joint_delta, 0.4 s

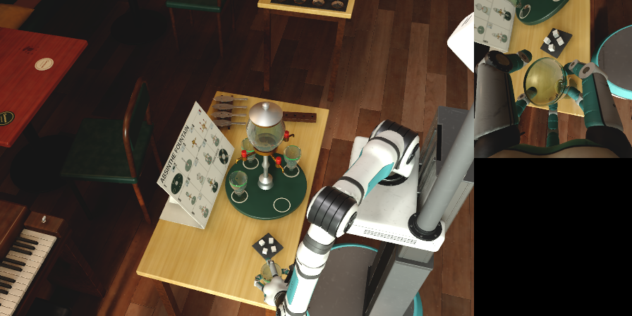R joints -67 70 94 -45 60 -14, 345 286 98, 38 -66 -64, -32 56 -77, 74, tips 0 -65 147, 39 -11 150, 21 29 147, -21 29 147, -38 -11 150. Torso joints 853. Base. Camera 204 952 1609, 21 -59 -78, -96 -27 -5

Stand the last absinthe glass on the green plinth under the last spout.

R525424620454466531498t500500500i491502498m499498500r500500500l508501498 B500500500
